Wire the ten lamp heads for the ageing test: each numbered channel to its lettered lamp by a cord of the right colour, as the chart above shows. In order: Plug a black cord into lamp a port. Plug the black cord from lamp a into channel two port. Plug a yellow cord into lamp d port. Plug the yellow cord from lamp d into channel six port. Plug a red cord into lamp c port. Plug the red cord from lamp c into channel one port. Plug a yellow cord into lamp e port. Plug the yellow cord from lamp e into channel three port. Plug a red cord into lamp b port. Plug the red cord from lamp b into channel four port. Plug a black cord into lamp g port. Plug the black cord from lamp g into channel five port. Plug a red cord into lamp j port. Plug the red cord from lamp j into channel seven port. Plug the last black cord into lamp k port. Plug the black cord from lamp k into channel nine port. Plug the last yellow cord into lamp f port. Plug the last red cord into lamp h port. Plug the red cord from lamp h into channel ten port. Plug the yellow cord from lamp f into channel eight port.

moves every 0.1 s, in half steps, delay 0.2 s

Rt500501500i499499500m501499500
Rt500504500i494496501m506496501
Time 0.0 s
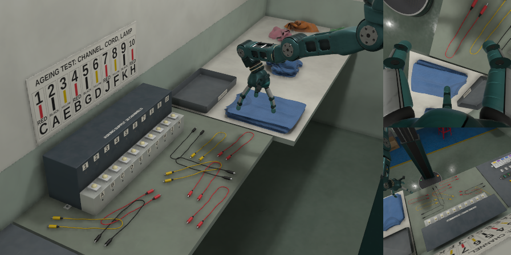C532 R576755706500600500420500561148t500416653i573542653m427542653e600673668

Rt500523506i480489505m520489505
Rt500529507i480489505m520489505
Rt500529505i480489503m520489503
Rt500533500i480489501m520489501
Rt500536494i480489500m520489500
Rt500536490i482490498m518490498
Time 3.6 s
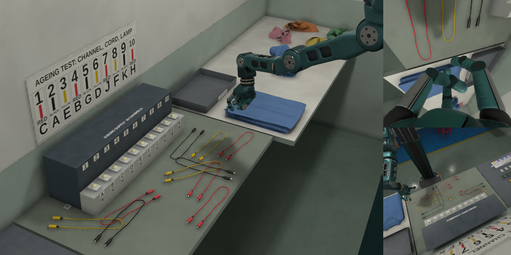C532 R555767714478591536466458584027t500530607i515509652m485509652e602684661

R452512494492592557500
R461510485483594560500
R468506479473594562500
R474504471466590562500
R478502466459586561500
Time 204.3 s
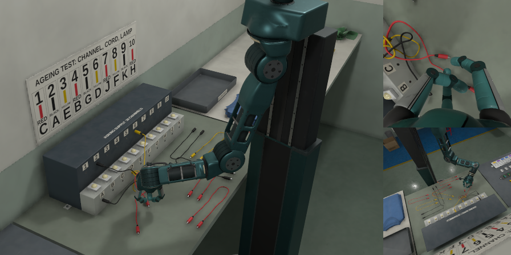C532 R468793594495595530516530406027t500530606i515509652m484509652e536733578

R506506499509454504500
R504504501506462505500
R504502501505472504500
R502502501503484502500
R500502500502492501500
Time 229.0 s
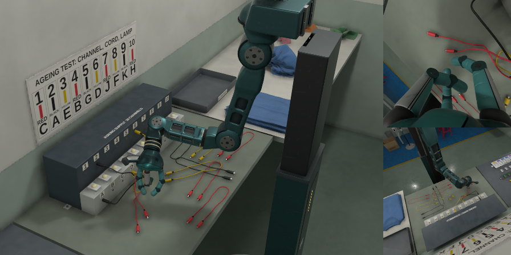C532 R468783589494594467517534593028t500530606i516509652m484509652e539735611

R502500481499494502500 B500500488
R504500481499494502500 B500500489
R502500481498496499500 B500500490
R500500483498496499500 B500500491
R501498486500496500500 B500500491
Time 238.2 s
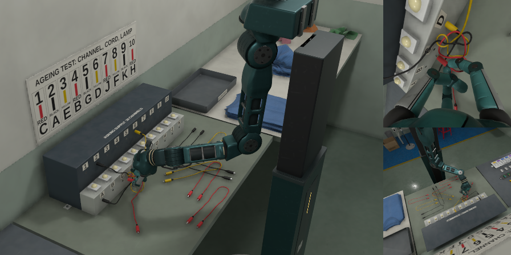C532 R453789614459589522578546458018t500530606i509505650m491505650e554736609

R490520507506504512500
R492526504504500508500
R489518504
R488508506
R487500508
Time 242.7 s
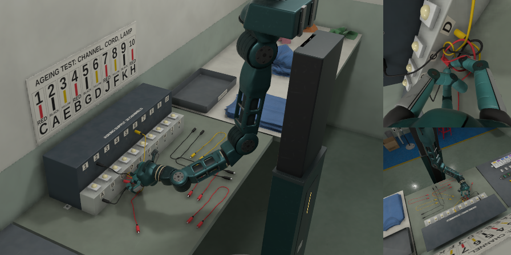C532 R448793617433564538556577468027t500530606i516509649m485508648e551736608

Rm504498503
Rm503498502
Rt500500501i499499501
hold
Rt500501502
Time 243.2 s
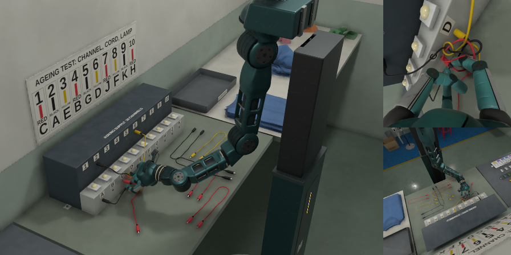C532 R449793617433564538556577468027t500529604i516509652m484509652e551736608

hold
hold
R507500498500496500500
R511500496500494500500
hold
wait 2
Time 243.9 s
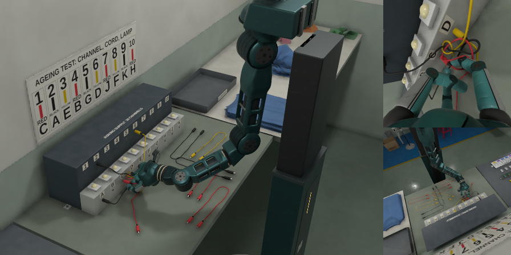C532 R450793617433564536556577469027t500530606i515509652m485509652e553736608

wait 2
Ri493496500m507496500
Ri483490490m517490490
Ri483490490
Ri484491489m516491489
Ri484491488m516491488
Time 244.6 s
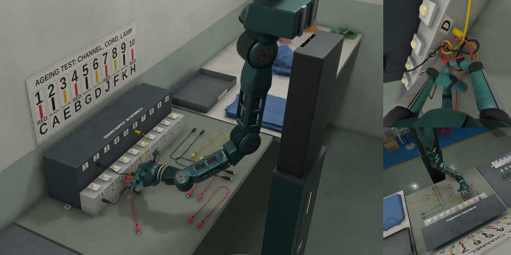C532 R450793616432564536556577469018t500530606i510505651m491505651e553736608

hold
Ri484491489
hold
Rt500499498
hold
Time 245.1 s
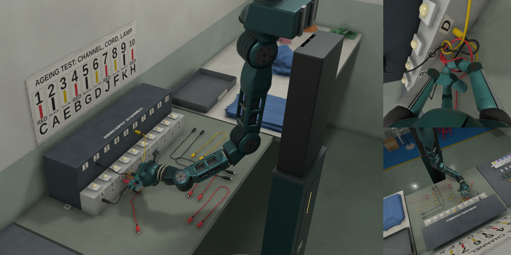C532 R450793617432564536556577469016t500530607i508505650m492505649e553736608

hold
R495498504
R490498507
R484496508
R480498510
R481498508
hold
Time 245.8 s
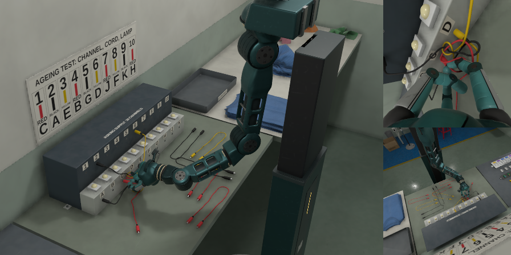C532 R449793617433565536557576469015t500529604i508505649m491505648e552736608

R492500504
R500500500
R501500498
R500500500500500500500
hold
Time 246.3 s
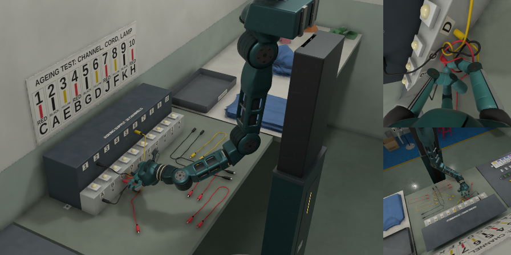C532 R449793617433565536557576469015t500529604i508504649m492505648e553736608

hold
Ri501500498m500500498
Rt500501501i508505499m492505499
Rt500501502
Ri508505499m492505499
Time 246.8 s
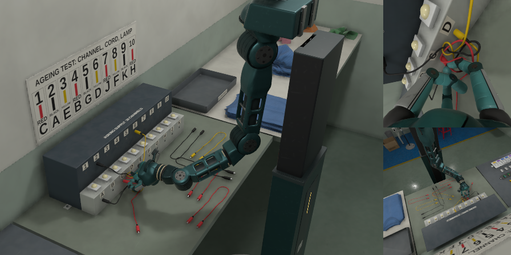C532 R449793617433565536557576469019t500529605i510506648m490506648e553736608

Ri505503502m495503502
Rt500499498i502501503m499500503
Ri499499503m503498503
Ri499499503m503498503
hold
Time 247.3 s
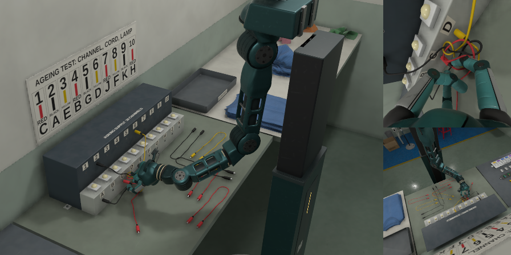C532 R449793617433565536557576469029t500529605i517510650m482510649e553736608

Rm500500502
Rt500501501m500500501
hold
Rt500501502
R501502498
R504504495t500500501
hold
R501502498
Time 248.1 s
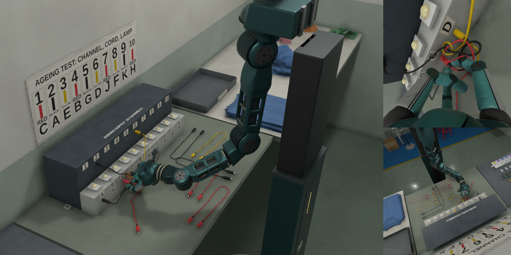C532 R449793617433565536557576469027t500530606i515509652m484509652e553736608

hold
hold
hold
Ri490494498m511494498
Ri483490490m517490490
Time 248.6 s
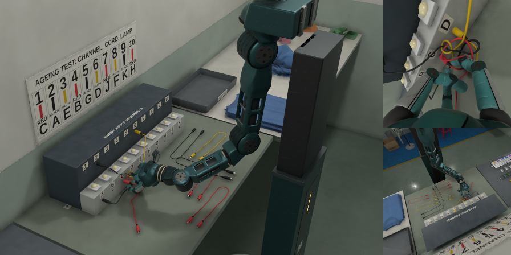C532 R450794616433565536557576469027t500530607i515509652m484509652e553736608

Ri483490490m517490490
Ri484491489m516491489
Ri484491489m516491489
hold
Rt500500499
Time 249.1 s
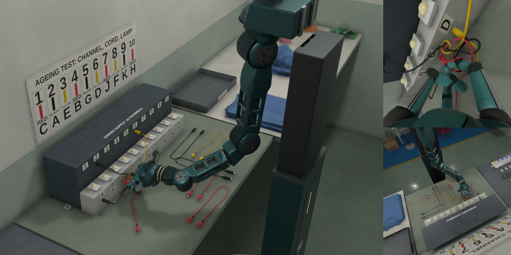C532 R450794616433565536557576469016t500530607i508505650m492505650e553736608

Rt500499498
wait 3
R495498504
R488498506
R484498508
R480498510500502503500
hold
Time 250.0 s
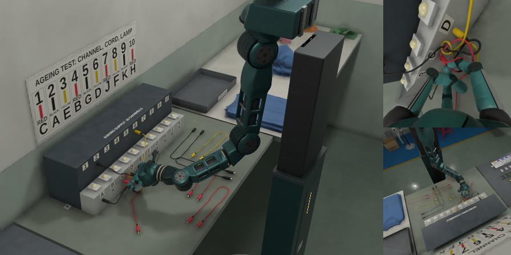C532 R449794617433565536557576469015t500529605i508505649m492505650e552736608

hold
R494500501500500500500
R505498496
R507498498
hold
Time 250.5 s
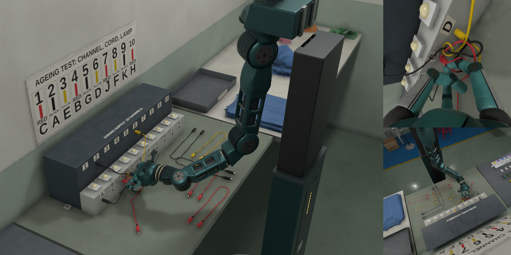C532 R448793617433565536557576469015t500529605i508505649m492505650e552736608

hold
R504500498
Rt500501502i501501498m499500498
Ri508505499m492505499
hold
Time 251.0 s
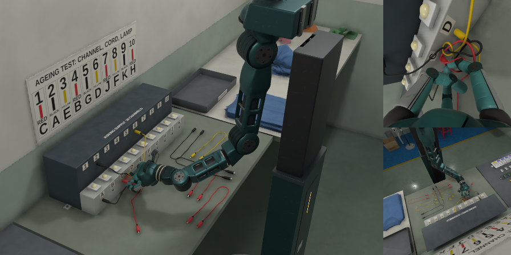C532 R449793617432564536556577469015t500529605i508505649m492505650e552736608

Rt500500498i508505499m492505499
Ri506503502m495503502
Ri502501504m499501503
Ri499499503m502499503
Ri499499503m502499502
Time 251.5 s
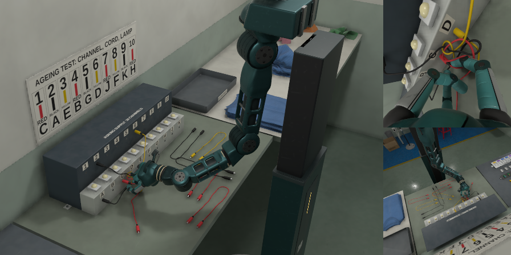C532 R449793617432564536556577469029t500529605i516509648m482510649e552736608

Rt500500501
hold
Rt500500502
Rm501500501
hold
R502498501
R508492499
R517486498
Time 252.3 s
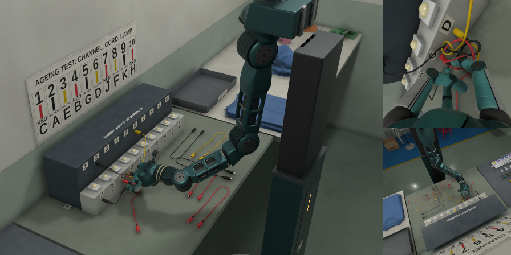C532 R449793617433564536556577469027t500530606i515509652m484509653e552736608

R521480496
R525476494498500499500
R528466489498500496500
R529458484496500492500
R525460484496500492500
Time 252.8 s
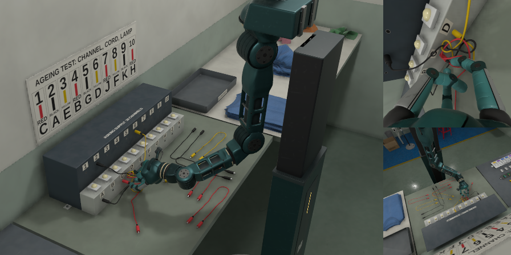C532 R453790616433565536557576469027t500529607i515509652m484509653e557736610

R521468486498500493500
R513480492498500496500
hold
R500498500
hold
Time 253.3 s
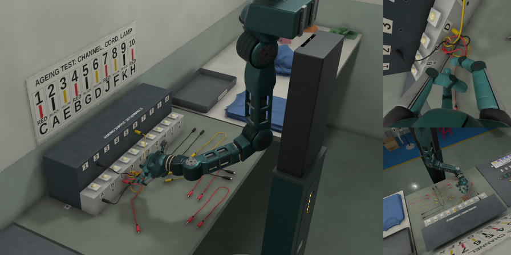C532 R459781612437569534561572467027t500529607i515509652m484509653e564736613

hold
R496494482503490500500
R492488461503478500500
R483482430506462499500
R475476406509450502500
R472476391510442503500
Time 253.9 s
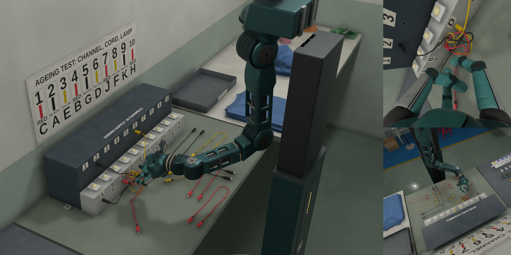C532 R458780609435569530563572472027t500530607i515509652m484509653e565736614

R472478394508442503500
R478484416506452502500
R487490445503466502500
R493496472502482501500
hold
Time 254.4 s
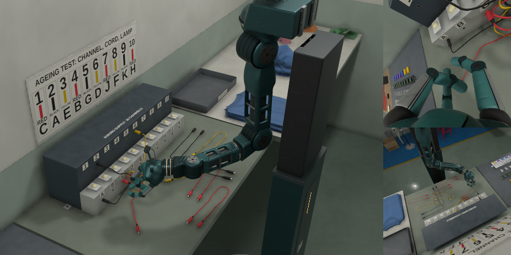C532 R452774582426567502567574510027t500530607i515509652m484509653e563736613

hold
hold
R500498500
R501490498e500490500
R501476498e500476500
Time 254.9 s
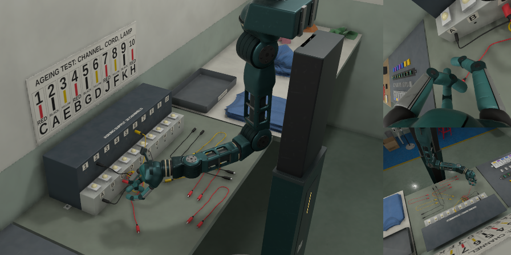C532 R451774580425567499566574513027t500529607i515509652m484509653e563736613

R500466500e500466500
R500472500e500470500
R500486500
hold
hold
